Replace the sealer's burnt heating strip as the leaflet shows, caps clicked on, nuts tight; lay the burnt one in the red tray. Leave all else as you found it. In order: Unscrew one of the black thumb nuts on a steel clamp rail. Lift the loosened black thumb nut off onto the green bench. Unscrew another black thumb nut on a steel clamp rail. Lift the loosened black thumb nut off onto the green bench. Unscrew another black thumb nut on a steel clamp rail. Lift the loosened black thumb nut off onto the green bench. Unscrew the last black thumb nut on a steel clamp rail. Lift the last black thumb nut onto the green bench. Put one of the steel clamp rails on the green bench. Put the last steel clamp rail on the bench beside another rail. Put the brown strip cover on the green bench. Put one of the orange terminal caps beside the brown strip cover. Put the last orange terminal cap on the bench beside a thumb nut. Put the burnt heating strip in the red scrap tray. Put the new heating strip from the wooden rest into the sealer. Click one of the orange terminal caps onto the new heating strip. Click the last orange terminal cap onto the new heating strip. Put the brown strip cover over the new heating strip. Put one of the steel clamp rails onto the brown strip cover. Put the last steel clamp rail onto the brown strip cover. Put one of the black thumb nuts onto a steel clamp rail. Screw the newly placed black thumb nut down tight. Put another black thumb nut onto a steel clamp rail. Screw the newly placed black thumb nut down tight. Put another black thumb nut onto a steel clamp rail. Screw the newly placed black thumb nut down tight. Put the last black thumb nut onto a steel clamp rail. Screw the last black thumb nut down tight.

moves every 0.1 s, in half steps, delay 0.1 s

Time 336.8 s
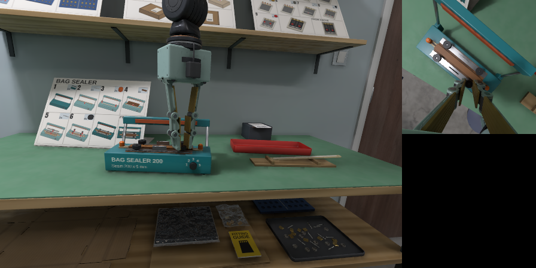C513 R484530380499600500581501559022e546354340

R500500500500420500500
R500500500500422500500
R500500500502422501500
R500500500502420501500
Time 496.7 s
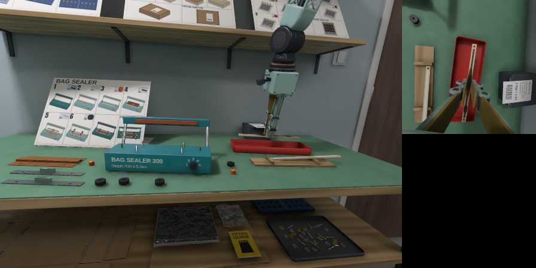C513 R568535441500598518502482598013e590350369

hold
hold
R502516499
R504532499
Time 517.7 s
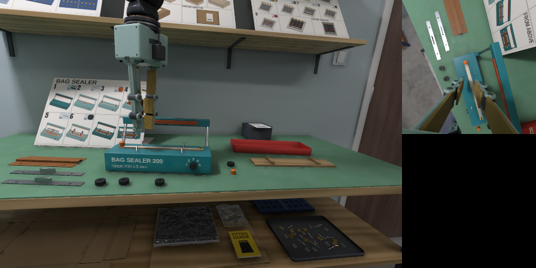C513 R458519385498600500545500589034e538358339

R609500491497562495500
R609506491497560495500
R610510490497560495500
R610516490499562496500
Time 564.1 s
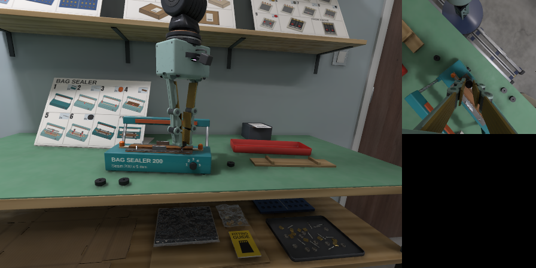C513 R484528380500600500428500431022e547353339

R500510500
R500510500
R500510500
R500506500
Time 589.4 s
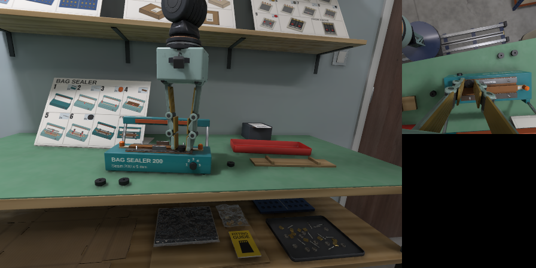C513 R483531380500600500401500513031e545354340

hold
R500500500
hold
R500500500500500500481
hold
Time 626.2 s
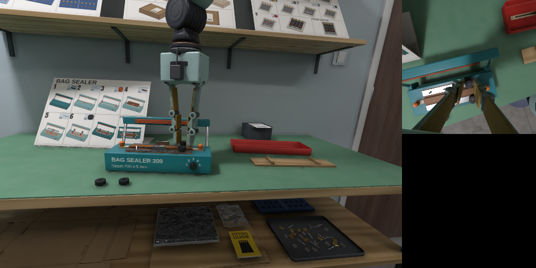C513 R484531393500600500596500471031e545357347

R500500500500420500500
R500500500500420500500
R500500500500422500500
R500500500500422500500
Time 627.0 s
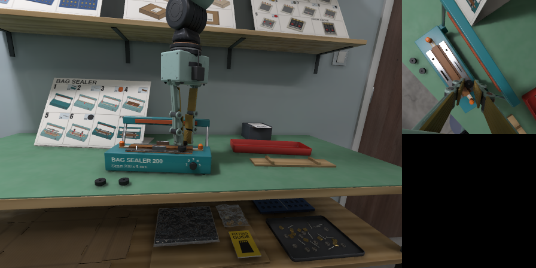C513 R484531393500600500561500579031e545357347

R500500500500420500500
R499502502502420501500
R500500500502420501500
R500498500500422500500
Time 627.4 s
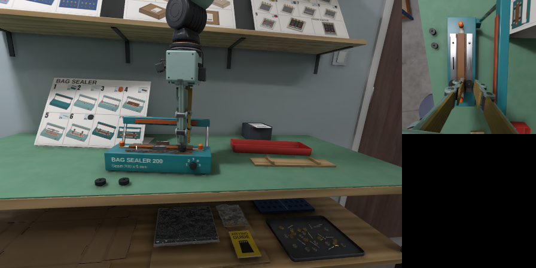C513 R483531393500600500505500600031e545357347

R500500500500422500500
R500502500500420500500
R500500500500420500500
R500500500500420500500
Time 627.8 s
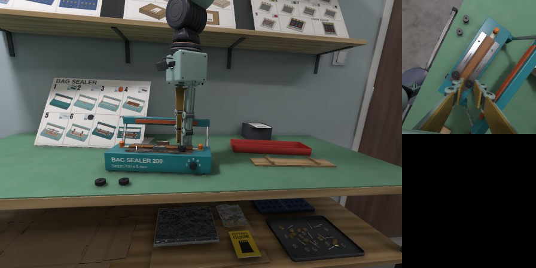C513 R484531393500600500448500585031e545357347

R500500500500422500500
R500500500500422500500
R500500500502420501500
R500500500502428501500
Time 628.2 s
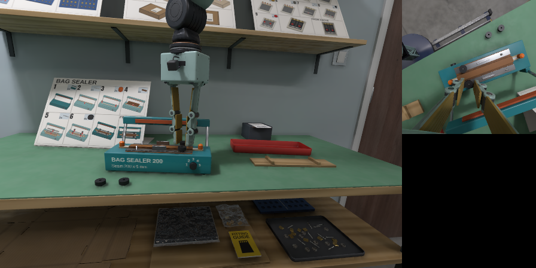C513 R483531393500600500409500541031e545357347

R500498500500458500500
hold
R500500500
hold
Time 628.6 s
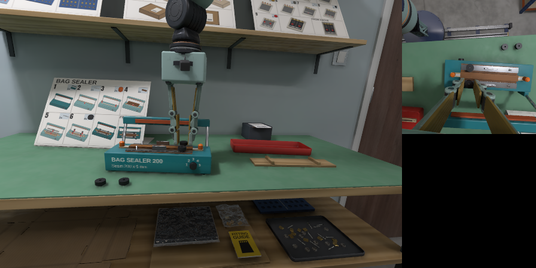C513 R483531393500600500400500507031e545357347

R500500500500500500481
R500500500
hold
hold
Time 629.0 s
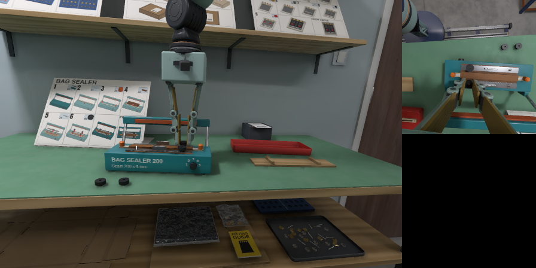C513 R483531393500600500400500508023e545357347

hold
hold
R500500500500508500500
R500500500500538500500
R500500500500568500500
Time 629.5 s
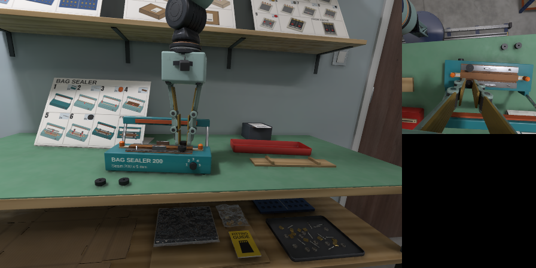C513 R483531393500600500400500510022e545357347

R500500500500580500500
R500500500500582500500
R500500500500582500500
R500500500500582500500
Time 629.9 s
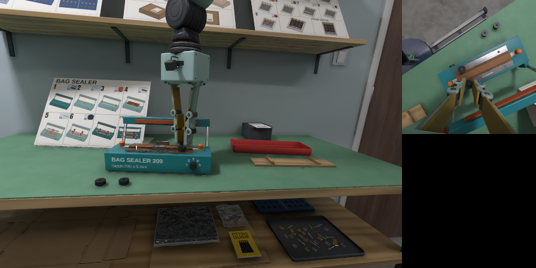C513 R483531393500600500421500561022e545357347

R500500500500582500500
R500500500500582500500
R500500500500582500500
R500500500500582500500
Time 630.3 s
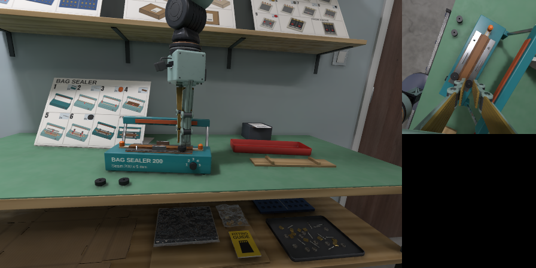C513 R483531393500600500472500596022e545357347

R500500500500582500500
R500500500500582500500
R500500500500582500500
R500500500500582500500
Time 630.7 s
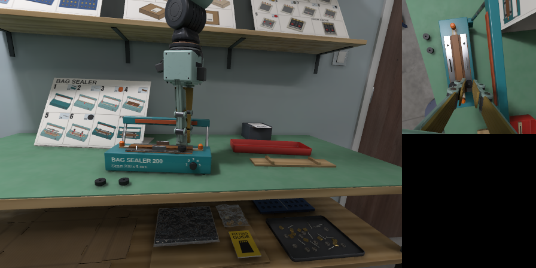C513 R483531393500600500533500594022e545357347

R500500500500582500500
R500500500500582500500
R500500500500582500500
R500500500499582502500
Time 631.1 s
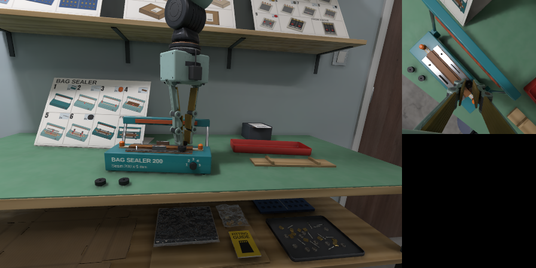C513 R483531393500600500582500557022e545357347

R500500500499582502500
R500500500500582500500
R500500500500582500500
R500500500499582502500
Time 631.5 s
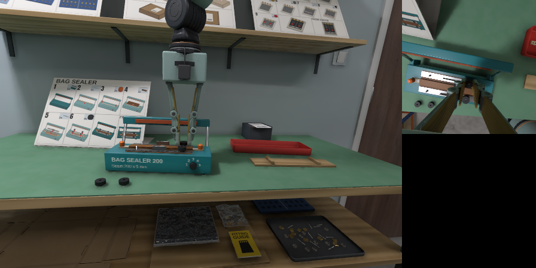C513 R483531393500600500600500498022e545357347

R500500500499582502500
R500500500500582500500
R500500500500582500500
R500500500500582500500
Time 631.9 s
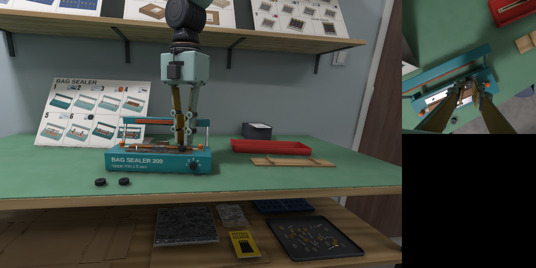C513 R483531393500600500580500440022e545357347

R500500500500582500500
R500500500500584500500
R500500500500584500500
R500500500500584500500
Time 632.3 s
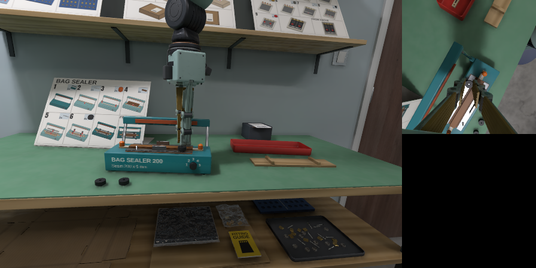C513 R483531393500600500531500405022e545357347

R500500500500580500500
R500500500500552500500
R500500500500522500500
hold
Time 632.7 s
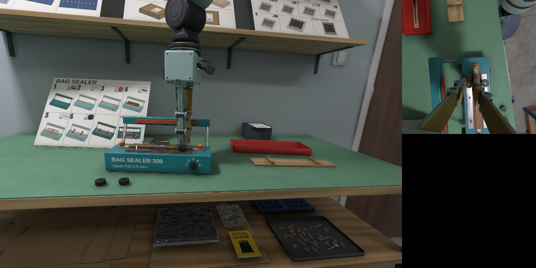C513 R483531393500600500479500402022e545357347

hold
R500500500500502500511
hold
hold
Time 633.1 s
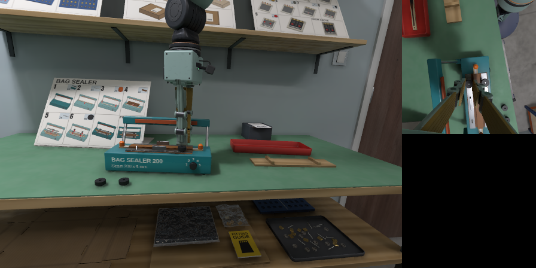C513 R483531393500600500478500403022e545357347

hold
hold
hold
R500484500
R499470498500496500500
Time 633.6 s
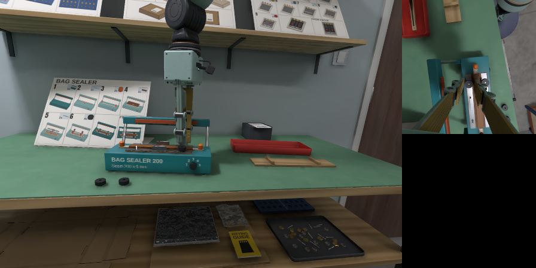C513 R483531393500600500477500403034e545357347

R491466487500470500500
R483476474500440500500
R477484466500426500500
R476490461500424500500
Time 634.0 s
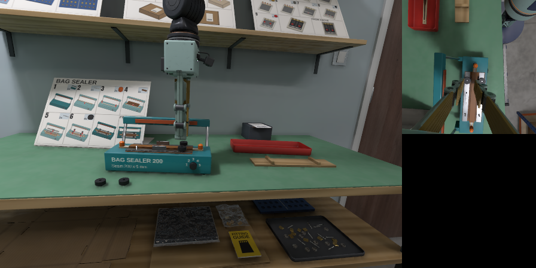C513 R482525390500600500499500400034e547354343

R474496463500426500500
R474498461498426499500
R472498462498424499500
R471502464498424501500
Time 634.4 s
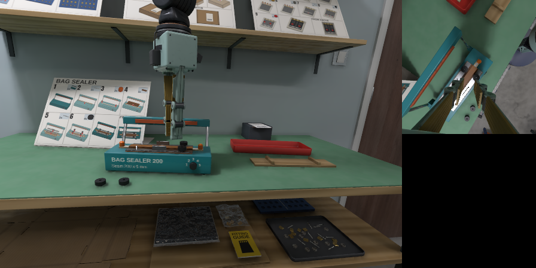C513 R476523382500600501553500416034e545353338

R471502464499426502500
R469504465499426502500
R469504465498426499500
R468506467498426499500
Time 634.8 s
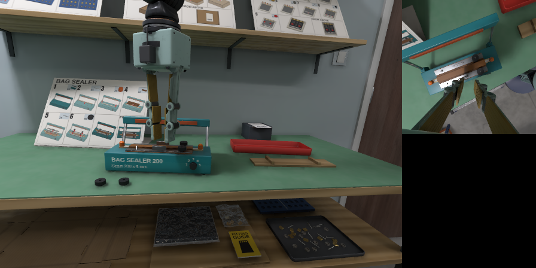C513 R470524374500600501591500458034e542354334

R468508467498426501500
R468510467499426502500
R465512471499426502500
R465514471498426501500
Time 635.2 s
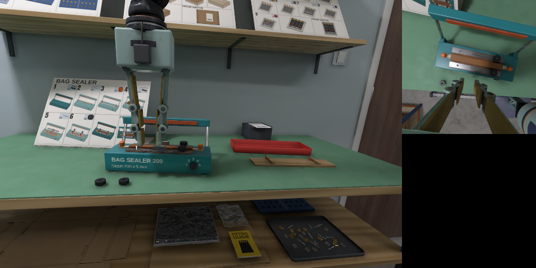C513 R463525367500600501599500513034e537356331

R466518475498426501500
R465520477499426502500
R467524477499426502500
R470530482499426502500
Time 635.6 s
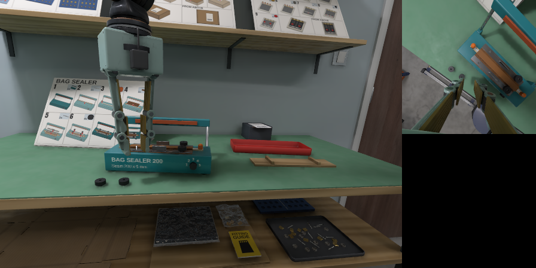C513 R455529361500600500576500564034e531359329

R476534489499426502500
R482538490499430502500
R491532495499450502500
R496522499499474502500
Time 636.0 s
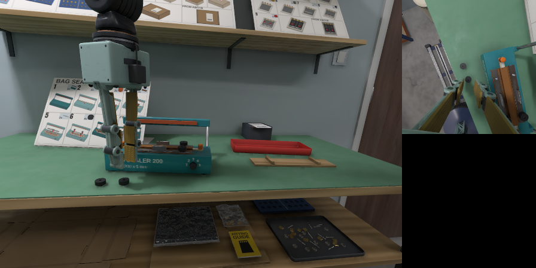C513 R450536358501600500531500595034e524364329

R500512500499490502500
hold
hold
hold
